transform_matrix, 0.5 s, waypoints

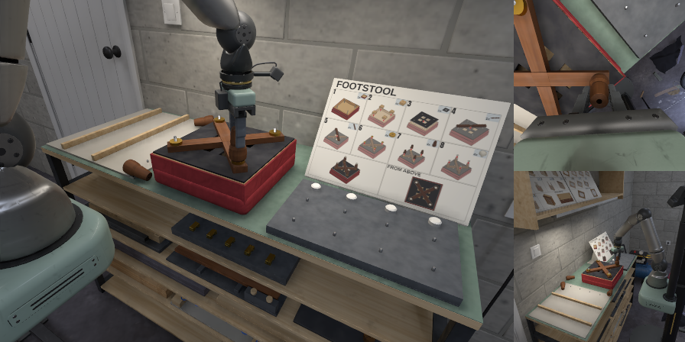R 427 -164 179, 0 0 -100, -64 -76 0, 33. Base. Camera -92 -505 457, 75 42 -51, 49 -87 2
matrix: 0.764 -0.645 0.000 0.427 -0.645 -0.764 0.003 -0.164 -0.002 -0.002 -1.000 0.179; gripper: 0.033
base: 0.000 0.000 0.000

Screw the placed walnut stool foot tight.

matrix: -0.179 -0.984 -0.004 0.428 -0.984 0.179 -0.003 -0.165 0.003 0.004 -1.000 0.180; gripper: 0.000
